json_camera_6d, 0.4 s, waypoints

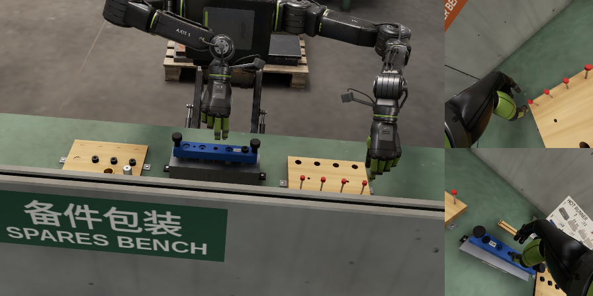R -1 -49 1374, -4 74 67, -8 67 -74, 27, tips 16 25 125, 24 67 125, 6 68 125, -10 40 66, -21 39 59. L 390 59 1321, -4 74 67, 8 -67 74, 20, tips 15 -22 125, 15 -72 125, 6 -43 75, -10 -40 66, -22 -39 60. Base. Camera 1869, 4 -73 -68
{"right": {"position": [-0.001, -0.049, 1.374], "rotation": [0.996, 0.085, -0.035, -0.083, 0.670, -0.737], "gripper": 0.027, "thumb": [0.016, 0.025, 0.125], "index": [0.024, 0.067, 0.125], "middle": [0.006, 0.068, 0.125], "ring": [-0.010, 0.040, 0.066], "little": [-0.021, 0.039, 0.059]}, "left": {"position": [0.390, 0.059, 1.321], "rotation": [-0.996, -0.081, 0.032, 0.078, -0.668, 0.740], "gripper": 0.020, "thumb": [0.015, -0.022, 0.125], "index": [0.015, -0.072, 0.125], "middle": [0.006, -0.043, 0.075], "ring": [-0.010, -0.040, 0.066], "little": [-0.022, -0.039, 0.060]}, "base": [0.000, 0.000, 0.000]}

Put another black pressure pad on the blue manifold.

{"right": {"position": [-0.148, -0.061, 1.379], "rotation": [0.996, 0.087, -0.033, -0.083, 0.673, -0.735], "gripper": 0.028, "thumb": [0.015, 0.026, 0.125], "index": [0.024, 0.067, 0.125], "middle": [0.006, 0.068, 0.125], "ring": [-0.010, 0.040, 0.066], "little": [-0.021, 0.039, 0.059]}, "left": {"position": [0.390, 0.059, 1.321], "rotation": [-0.996, -0.080, 0.033, 0.078, -0.668, 0.740], "gripper": 0.020, "thumb": [0.015, -0.022, 0.125], "index": [0.015, -0.072, 0.126], "middle": [0.006, -0.043, 0.075], "ring": [-0.010, -0.040, 0.066], "little": [-0.021, -0.039, 0.060]}, "base": [0.000, 0.000, 0.000]}
